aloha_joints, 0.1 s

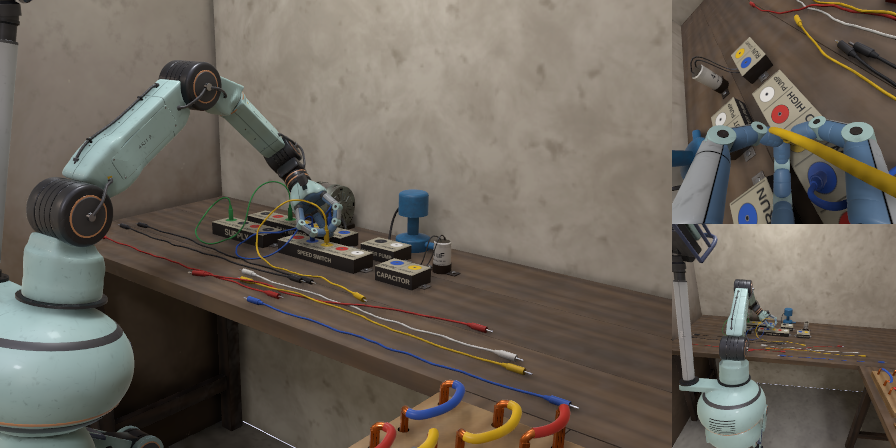R joints -4 38 80 -51 76 -77, 525 -149 58, -15 -76 -63, -35 64 -68, 6, tips 0 -9 132, 17 8 131, -5 0 132. Torso joints 134. Base. Camera -760 -1315 560, 72 64 -26, 66 -75 -1
[-0.071, 0.671, 1.393, -0.893, 1.323, -1.348, 0.04, 0.000, -0.009, 0.132, 0.017, 0.008, 0.131, -0.005, 0.000, 0.132, 0.134, 0.000, 0.000, 0.000]

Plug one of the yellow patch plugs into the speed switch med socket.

[-0.051, 0.640, 1.411, -0.840, 1.273, -1.385, 0.04, 0.000, -0.014, 0.132, 0.013, 0.008, 0.131, -0.010, 0.006, 0.131, 0.134, 0.000, 0.000, 0.000]
